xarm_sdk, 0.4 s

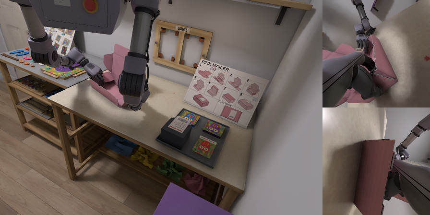R 280 -144 40, 84 -13 -52, 18 98 3, 0, tips 11 39 123, 21 51 126, 5 54 126, -12 43 56, -28 40 51. L 391 89 33, 22 -34 -91, 59 79 -15, 50, tips 12 -18 125, 24 -84 127, 5 -83 129, -12 -45 57, -28 -40 51. Base. Camera -766 -271 676, 82 -6 -56, 1 -99 12
right.set_servo_cartesian([280.2, -143.8, 39.7, 176.4, 58.4, 166.8])
right.set_gripper_position(0)
right.move_thumb(11.3, 39.1, 123.4)
right.move_index(20.7, 51.0, 125.7)
right.move_middle(5.0, 54.0, 125.8)
right.move_ring(-11.7, 42.5, 55.8)
right.move_little(-27.8, 40.3, 50.6)
left.set_servo_cartesian([390.8, 89.1, 33.0, -170.4, 22.1, 146.8])
left.set_gripper_position(447)
left.move_thumb(12.2, -17.8, 124.8)
left.move_index(23.8, -84.0, 126.5)
left.move_middle(5.0, -82.5, 128.7)
left.move_ring(-11.9, -44.7, 57.2)
left.move_little(-27.7, -40.0, 51.3)
base.move(0.0, 0.0, 0.0)

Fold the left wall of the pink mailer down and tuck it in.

right.set_servo_cartesian([278.3, -146.9, 36.1, 177.2, 58.1, 166.4])
right.move_thumb(20.9, 72.2, 105.3)
right.move_index(18.7, 31.2, 116.5)
right.move_middle(5.0, 34.1, 113.9)
right.move_ring(-11.6, 42.6, 55.7)
right.move_little(-27.6, 40.4, 50.5)
left.set_servo_cartesian([389.6, 89.7, 24.6, -169.3, 21.6, 147.7])
left.set_gripper_position(295)
left.move_thumb(19.4, -59.7, 109.8)
left.move_index(22.8, -69.1, 125.7)
left.move_middle(5.0, -69.7, 125.7)
left.move_ring(-11.8, -42.8, 56.0)
left.move_little(-27.5, -40.1, 51.2)
base.move(-0.1, 0.1, 0.0)
